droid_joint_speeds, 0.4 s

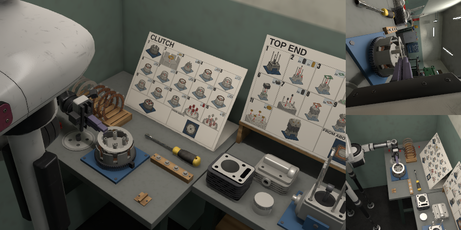R joints -96 59 98 107 -138 -89 -3, 557 43 897, -19 -97 -18, -3 -17 98, 1. Torso joints 651. Base. Camera -182 -522 1643, 74 33 -59, 45 -89 6

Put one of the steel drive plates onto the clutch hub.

[0.00, 0.00, 0.04, -0.03, 0.01, 0.01, 0.05, 0.85, 0.000, 0.000, 0.000, 0.000]
